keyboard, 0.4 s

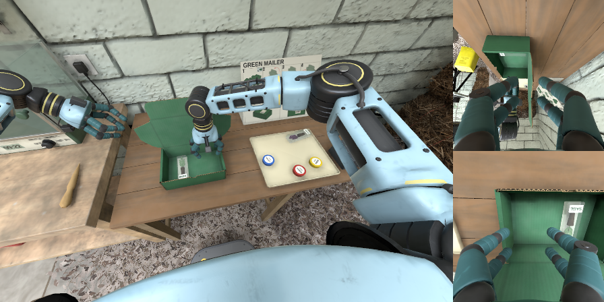R -73 476 346, -1 100 1, -97 -1 -23, 56, tips 19 -36 131, 19 36 131, -19 36 131, -19 -36 131. L -358 362 361, 69 70 17, -23 0 97, 30, tips 18 23 131, 19 -23 131, -19 -23 131, -19 23 131. Base. Head -12 54. Camera 593, 0 81 58, 100 0 0

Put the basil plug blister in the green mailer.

R> d90 r3 w9 e1 x4 thumb 0 3 0 index 0 -5 -1 middle 0 -5 -1 ring 0 5 -1
